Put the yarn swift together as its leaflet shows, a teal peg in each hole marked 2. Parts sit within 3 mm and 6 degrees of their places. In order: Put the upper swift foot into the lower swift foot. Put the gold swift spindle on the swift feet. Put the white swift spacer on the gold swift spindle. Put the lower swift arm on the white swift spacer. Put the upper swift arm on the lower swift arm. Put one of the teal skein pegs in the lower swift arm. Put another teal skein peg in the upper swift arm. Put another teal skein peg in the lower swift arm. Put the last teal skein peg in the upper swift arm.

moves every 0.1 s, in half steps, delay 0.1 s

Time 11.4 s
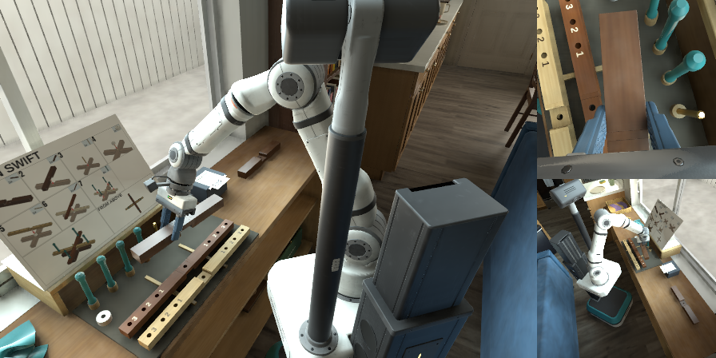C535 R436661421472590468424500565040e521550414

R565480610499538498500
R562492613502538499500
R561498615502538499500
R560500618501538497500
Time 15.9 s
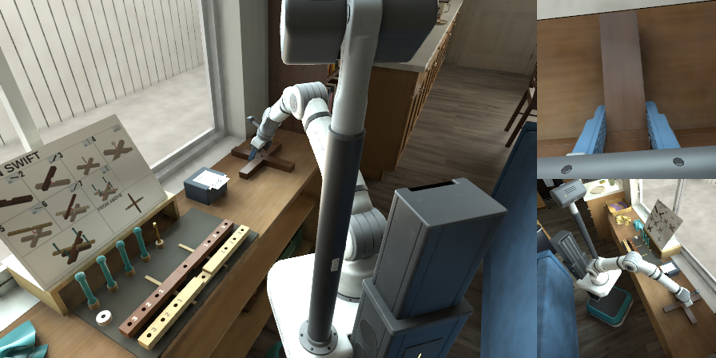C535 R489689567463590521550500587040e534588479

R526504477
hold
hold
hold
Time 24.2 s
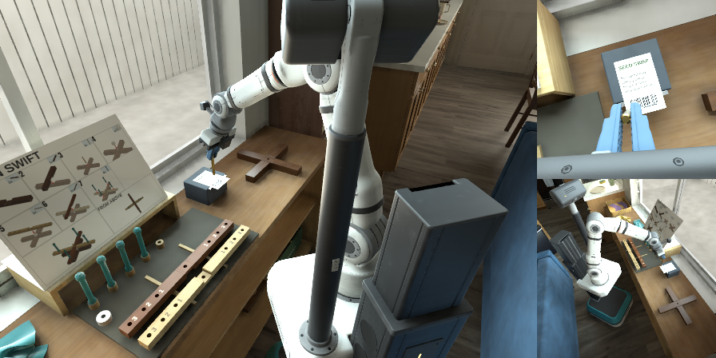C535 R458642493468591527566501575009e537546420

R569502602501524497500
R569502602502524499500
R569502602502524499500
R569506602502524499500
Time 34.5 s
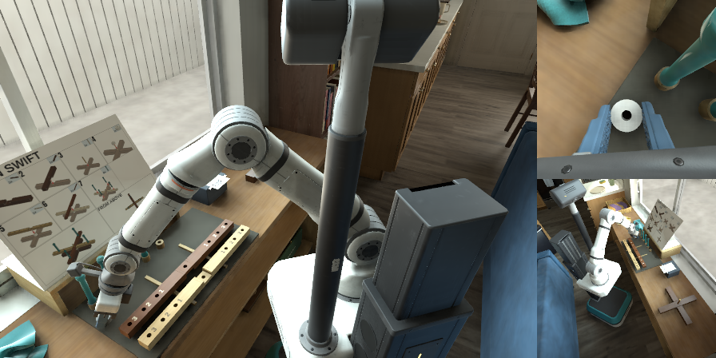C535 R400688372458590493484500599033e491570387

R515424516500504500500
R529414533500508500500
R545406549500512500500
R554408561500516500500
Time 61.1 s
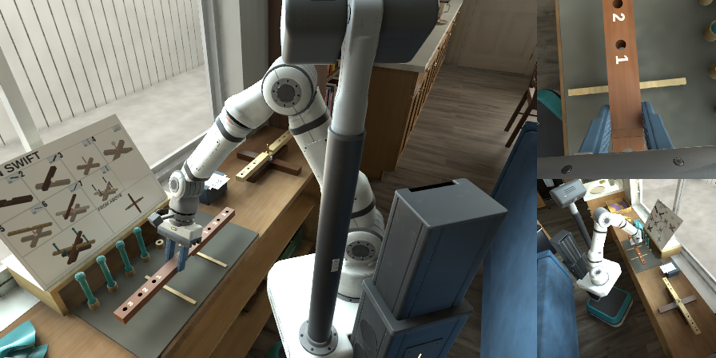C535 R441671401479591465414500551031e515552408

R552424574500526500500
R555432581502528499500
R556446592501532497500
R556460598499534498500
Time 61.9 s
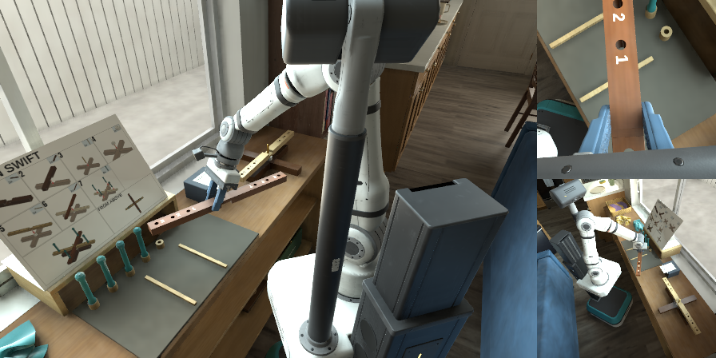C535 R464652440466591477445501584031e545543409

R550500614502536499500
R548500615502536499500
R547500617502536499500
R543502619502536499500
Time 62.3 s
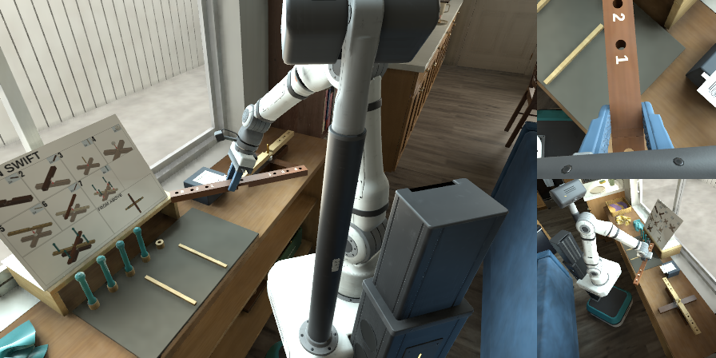C535 R475651464461591487470501595031e547543413

R541502619502534499500
R539500620501534497500
R537500620499534498500
R535502621500534500500
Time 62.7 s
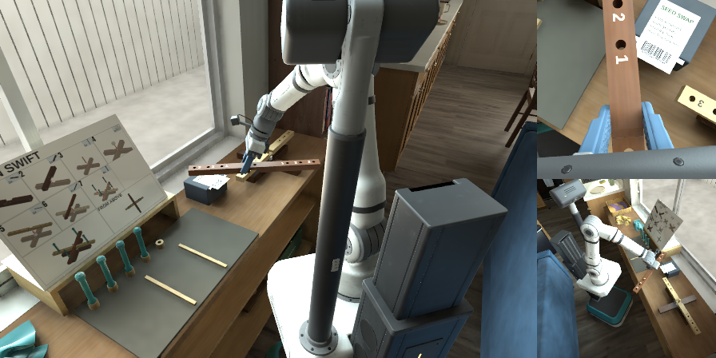C535 R484651489460592497495501600031e546545422

R534504622502534499500
R534504622502534499500
R529510621502534499500
R527518621502534499500
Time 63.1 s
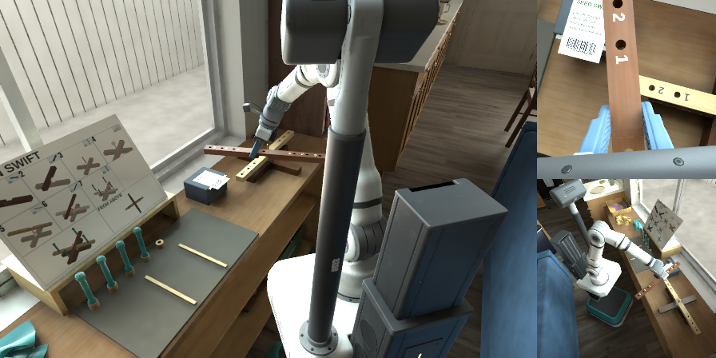C535 R491652514460591507519501598031e545549435

R525526620502532499500
R522530617500530500500
R517528603500526500500
R513524582502522499500
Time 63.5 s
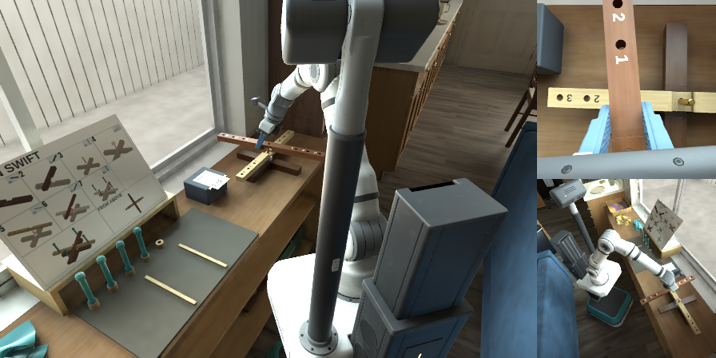C535 R496658539463592515541501591031e543557450

R509516550502514499500
R503508524
hold
hold
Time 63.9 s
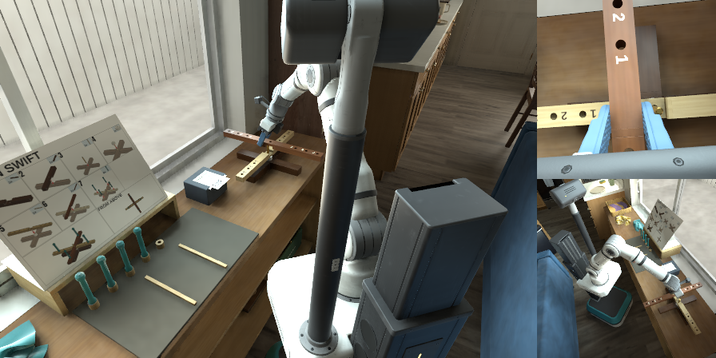C535 R498660549465592519549501587031e542563458

hold
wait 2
R497500518
R493502538
R489504554
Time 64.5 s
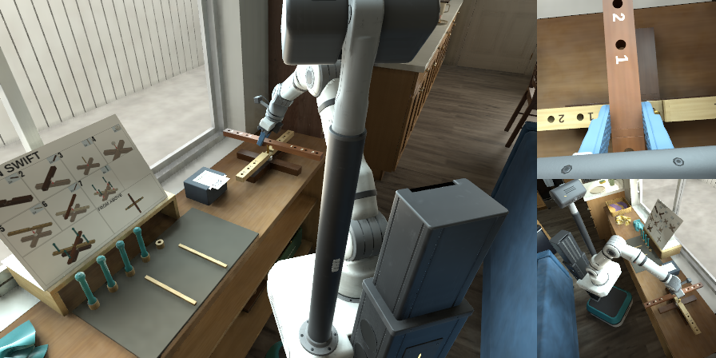C535 R497661551465592519549500587031e542564459

R487506554
R490512543
R495522525
R499524509
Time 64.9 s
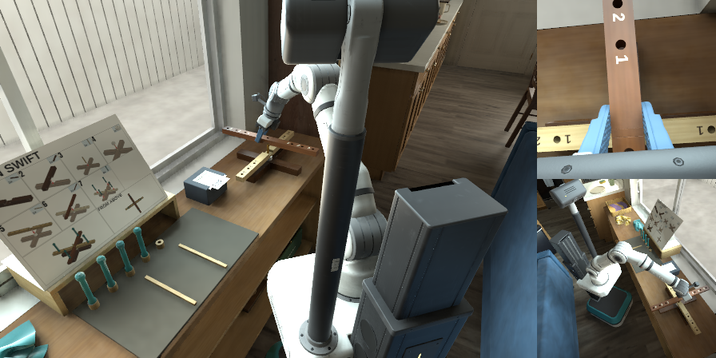C535 R495663561465592519548501587031e540572467

R501522502
R499520498
R499518498
R500510500
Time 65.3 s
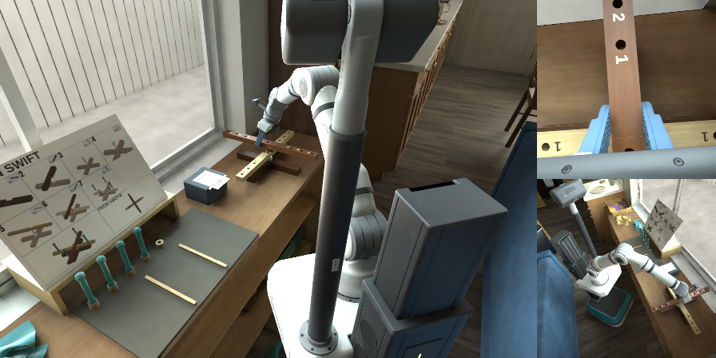C535 R495669562465592519549501587031e539574470

hold
R502498499
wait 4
R501498497
hold
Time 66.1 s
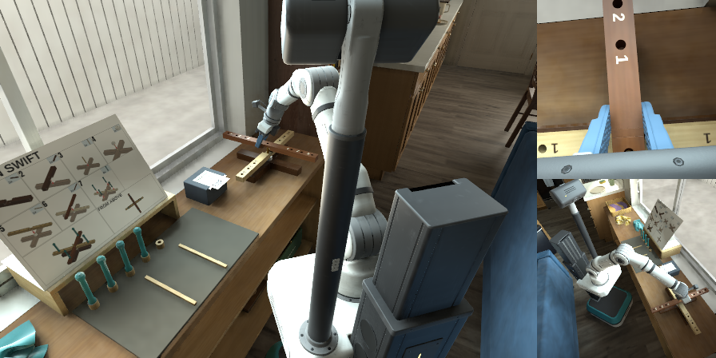C535 R495670562465592519549500587031e539575470

hold
R499498498
hold
R500504500
R500518500
R500530500
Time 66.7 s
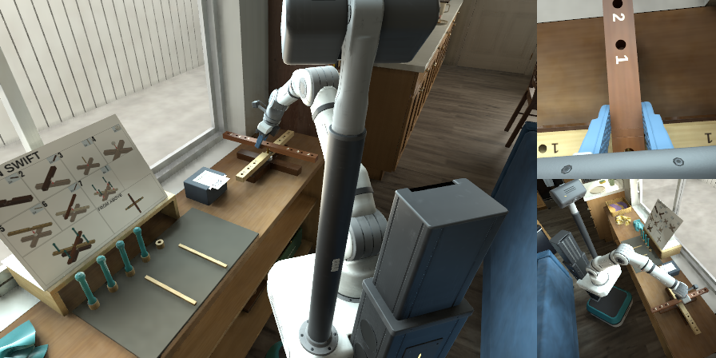C535 R495670562465592519549500587031e539575470

R500534500
R500530500
R500526500
R500516500
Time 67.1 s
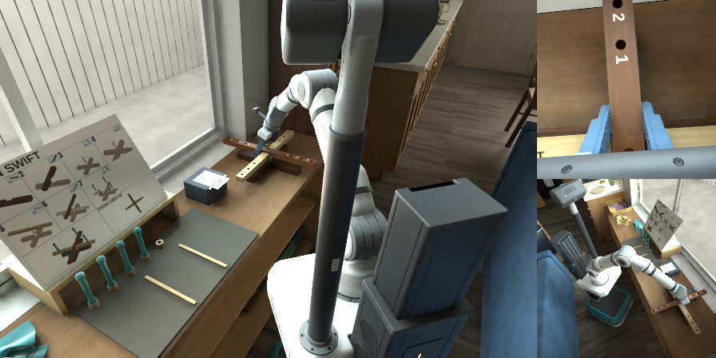C535 R495678562465592519549501587031e538577472

hold
hold
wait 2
R499502498501500502518
hold
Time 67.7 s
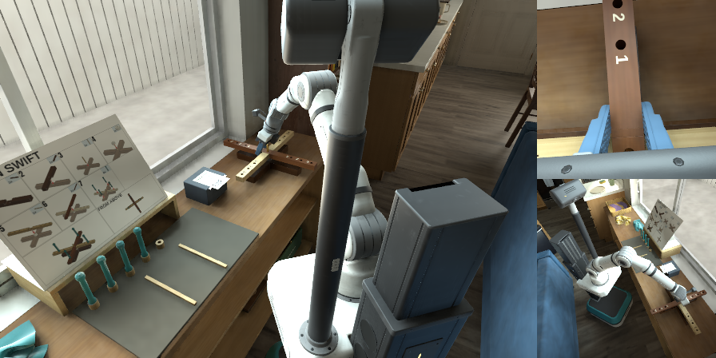C535 R495679562465592519549500587031e538578473

hold
R500500500
hold
hold
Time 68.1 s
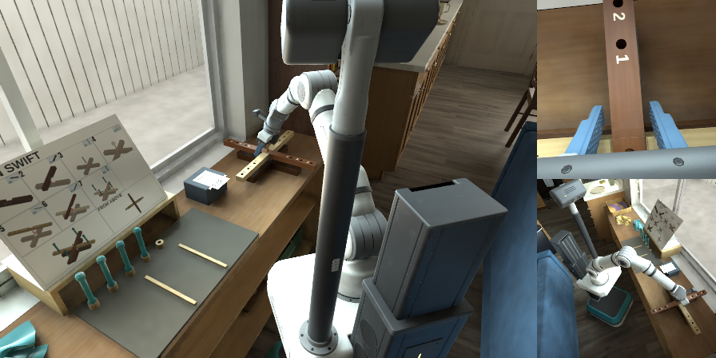C535 R495679562464591519549501587049e538578473

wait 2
R500474500
R499446498
R493416485
R486406467500498500500
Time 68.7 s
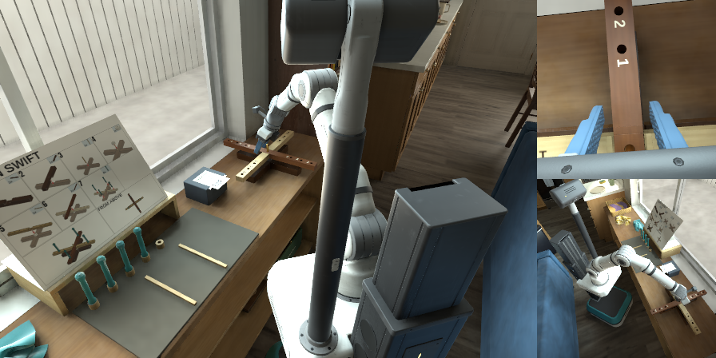C535 R495674562464591519549501587049e539576471

R472418436500496500500
R458446406500494500497
R449472390500492500500
R448488386500490500500
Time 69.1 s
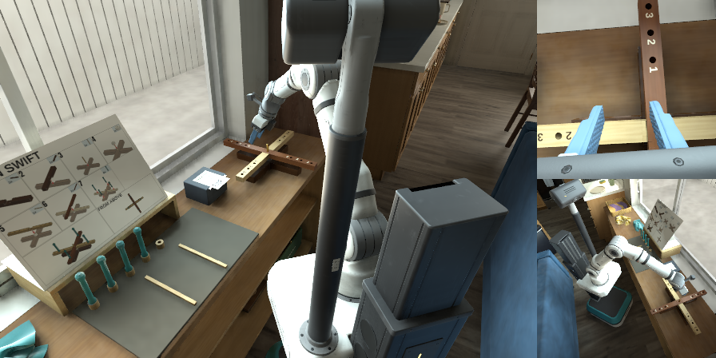C535 R489658549464591519547500589049e538564458

R450496386500490500497
R449498384498492501495
R449498384499492503500
R448500386501492502500
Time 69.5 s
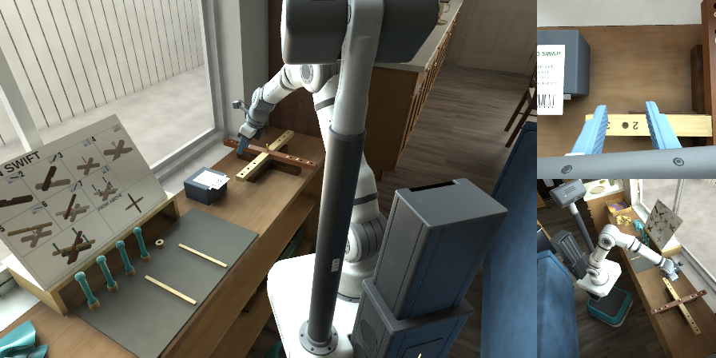C535 R478656524462591517541500591041e537555443

R448500386500492500500
R448498386498490501500
R448498386499490503500
R449500384499492503497
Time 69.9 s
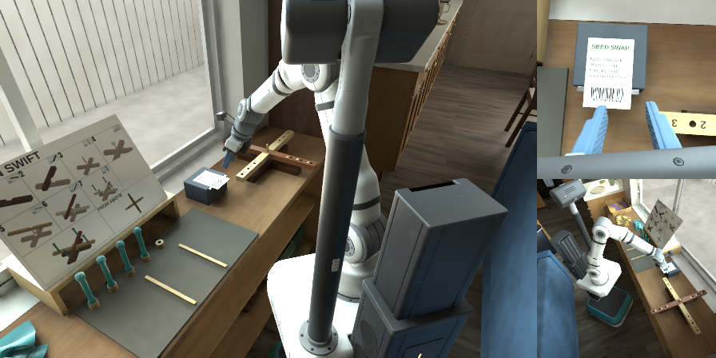C535 R467656500461591515535500594041e536549430

R449500384500492500500
R448498386500492500500
R448498386499490503500
R447500384499490503500
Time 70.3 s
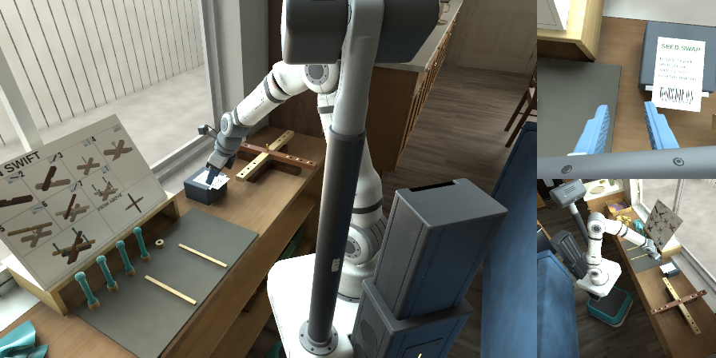C535 R456656475460591513530499595038e536546419

R447498384499492503500
R447498384498492501500
R448502386500492500500
R444506387501490502500
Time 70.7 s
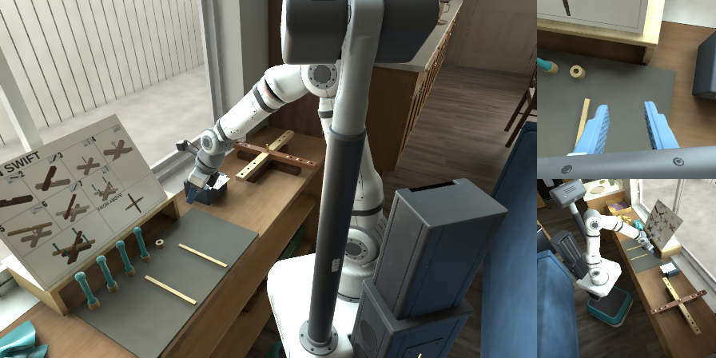C535 R444656450458590510524500597038e534545411

R437516392499490503500
R434526401498492501500
R439534425498494501500
R449534449
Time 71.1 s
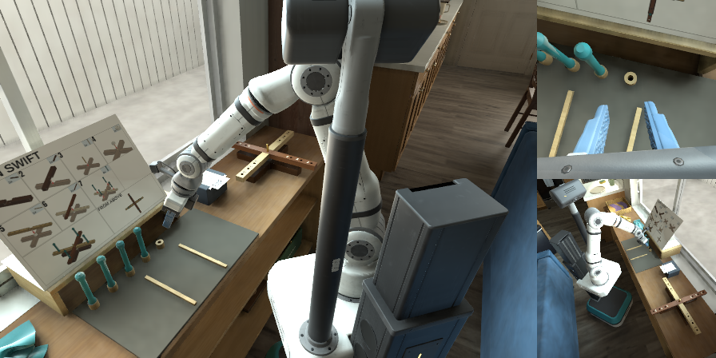C535 R432659427457590508518499598038e527547406

R467524475
R484514488
hold
hold
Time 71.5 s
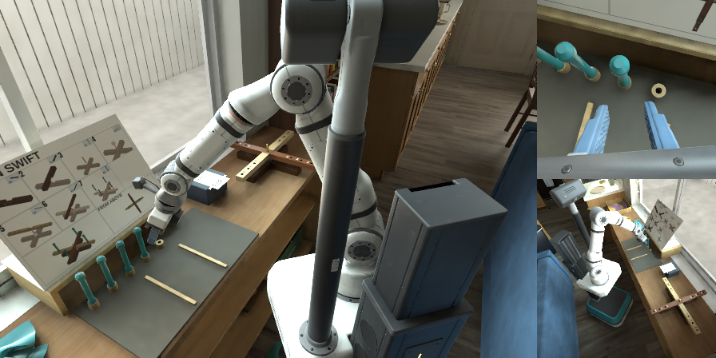C535 R424664420457590507517500599038e519550405

R501500502500498500500
hold
hold
hold
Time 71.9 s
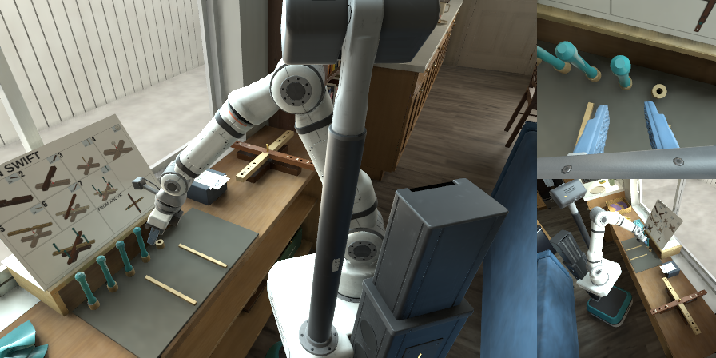C535 R424664420457590507516500599038e519550405

R484512501
R467526502
R455538503
R454538506
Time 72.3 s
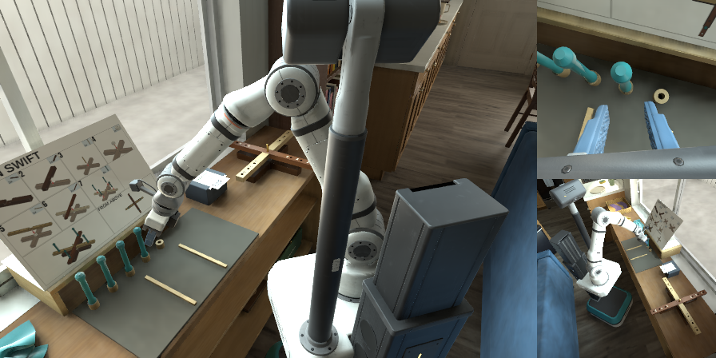C535 R421667420457590507516500599038e515552405

R460534506
R468526506
R482512503
hold
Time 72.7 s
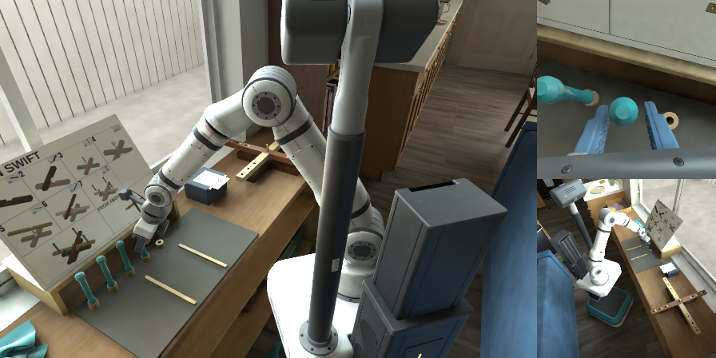C535 R412675422457590507516500599038e505558407

hold
hold
R500500500500500500461
hold
hold
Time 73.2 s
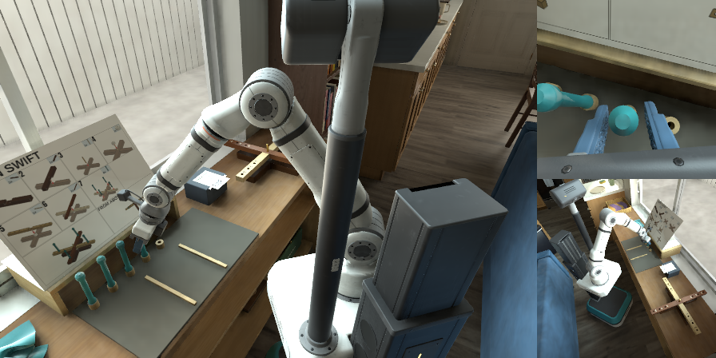C535 R411675422457590507516500599038e504559407

hold
hold
hold
hold
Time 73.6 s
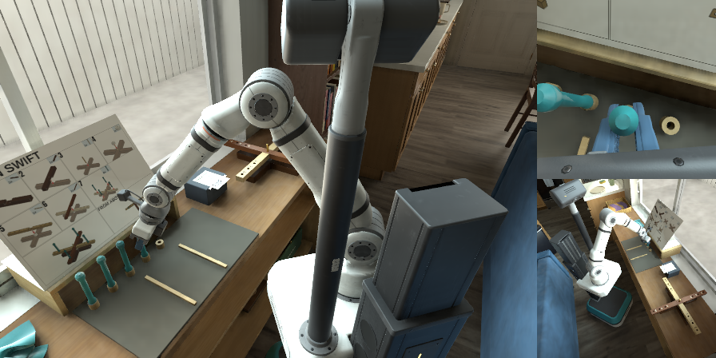C535 R411675422457590507516500599013e504559407

hold
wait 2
R500476500
R503450503
R515428521500504500500
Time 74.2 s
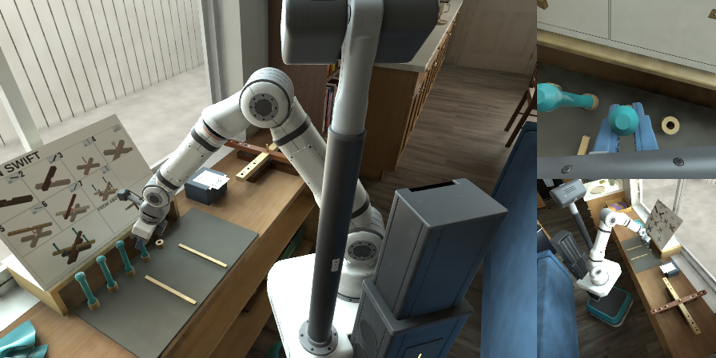C535 R411673422457590507516500599013e505558407

R526422542500510500500
R539420565500514500500
R552424580500516500500
R560436592500518500500
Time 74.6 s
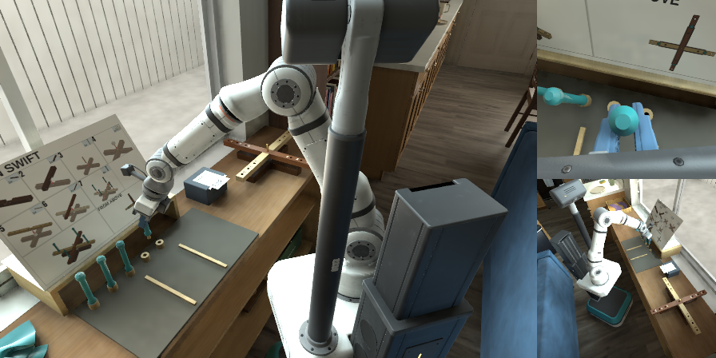C535 R416657430457590509522500598013e517552408

R562450598500520500500
R564466604502522499500
R567478607501522497500
R569490608501522497500
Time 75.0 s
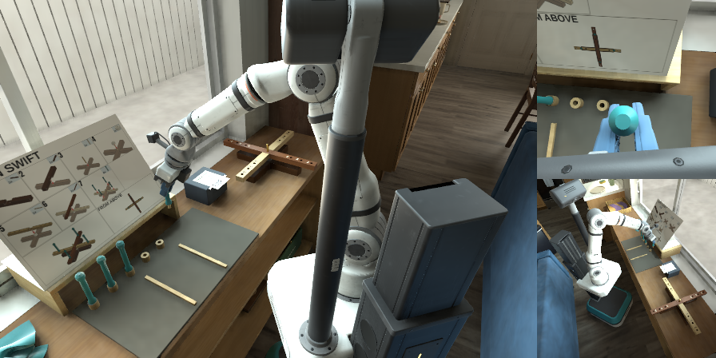C535 R430646451458590515535501594013e529547411

R571500608500524500500
R571502608500524500500
R569500608502522499500
R570500610502522499500
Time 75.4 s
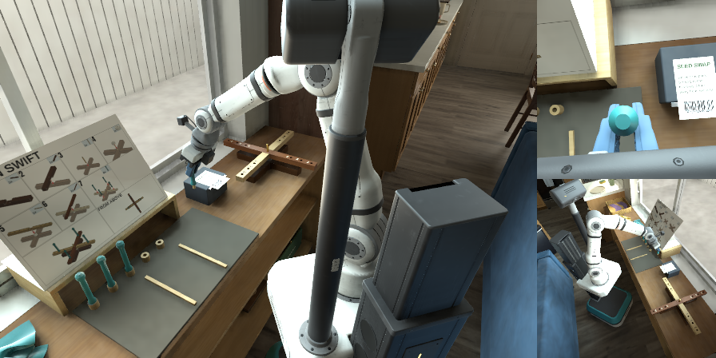C535 R445645473461590521550501586013e534546415

R570502610502524499500
R569502608502524499500
R569502608501522497500
R571502608499522498500
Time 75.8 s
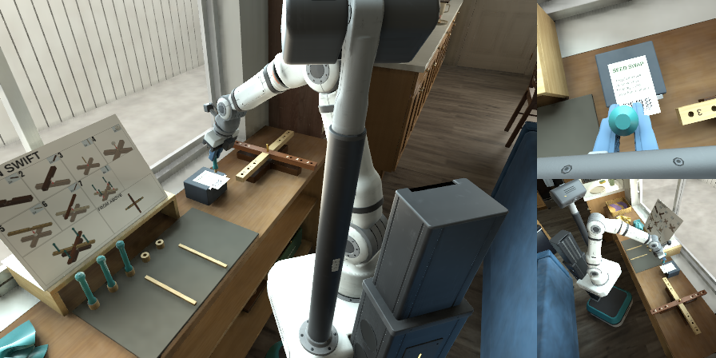C535 R460645496465590528564501577013e537547422

R572502610500522500500
R569500608502524499500
R569500608502524499500
R569500608502522499500
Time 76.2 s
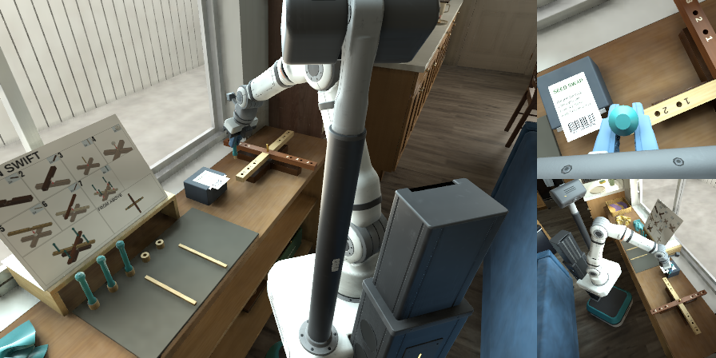C535 R475645519471590533576501565013e538549431

R571502608502522499500
R571500608500522500500
R571500608500524500500
R571502608501524497500
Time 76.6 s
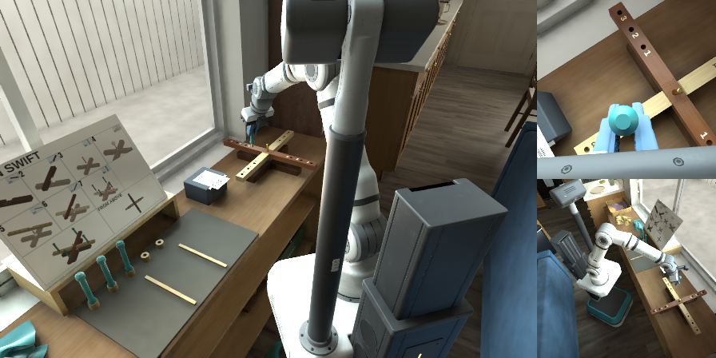C535 R490645542476590537585501552013e539554443

R569504606502522499500
R569510606502522499500
R570520604500522500500
R567530603500522500500
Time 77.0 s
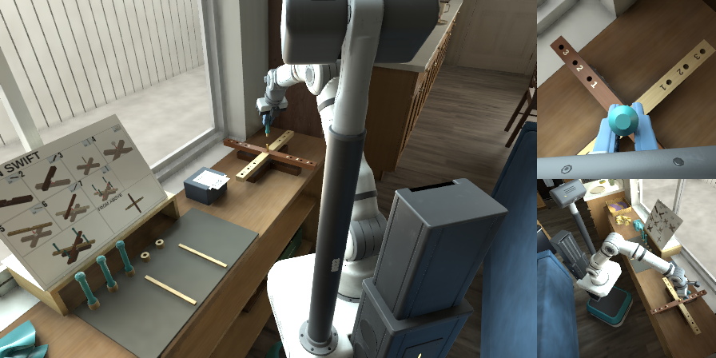C535 R505646565483590540593500537013e541563458

R564536599502520499500
R556538585502518499500
R545534565502514499500
R527520540502508499500
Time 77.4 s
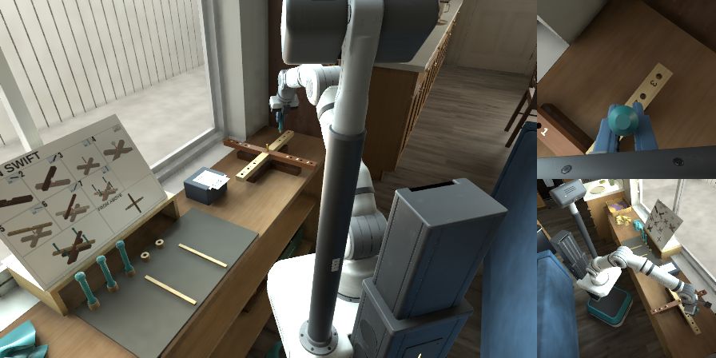C535 R519653586490590542597500523013e544577473

R512508517502504499500
R501500504
hold
hold
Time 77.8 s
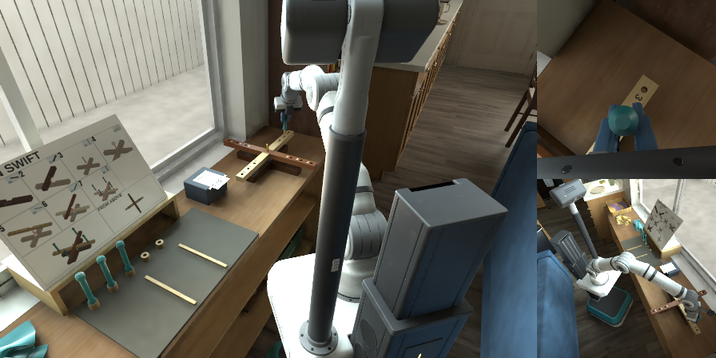C535 R523656592492590543598500519013e545581477

hold
hold
R500512500
R500524500
R500526500
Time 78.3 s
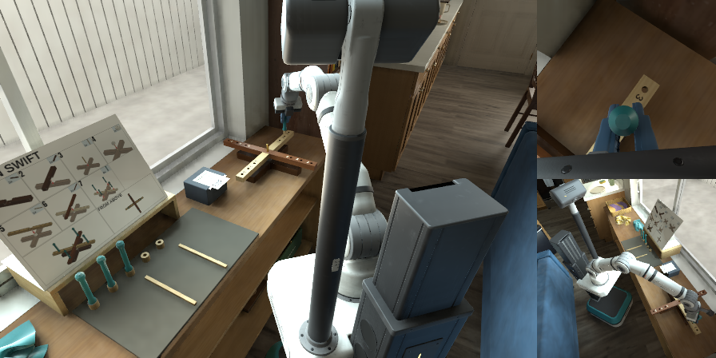C535 R523658591492590543598500519013e545582477

R500518500
R502516499
R502518499
R501518497
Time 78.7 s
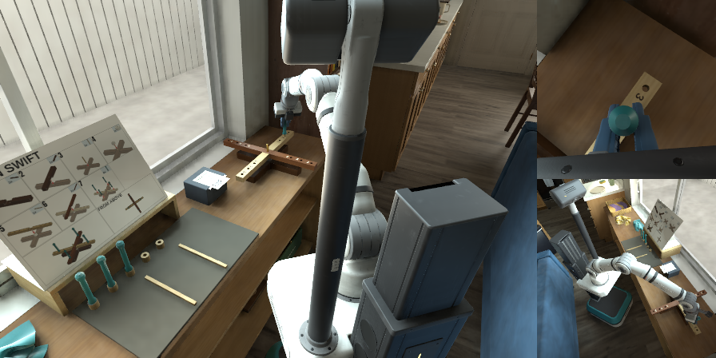C535 R523662592492590543598500519013e544583478

R501516497
R501510497
hold
hold
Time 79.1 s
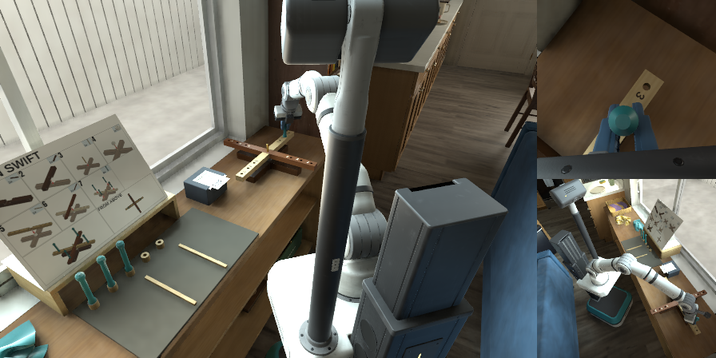C535 R523665591492590543598500519013e544584479

hold
R500500500500500500525
hold
hold
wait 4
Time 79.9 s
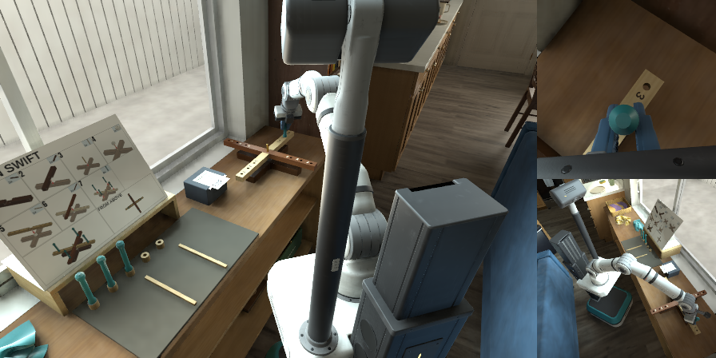C535 R523665591492590543598500519019e544584479

hold
hold
hold
hold
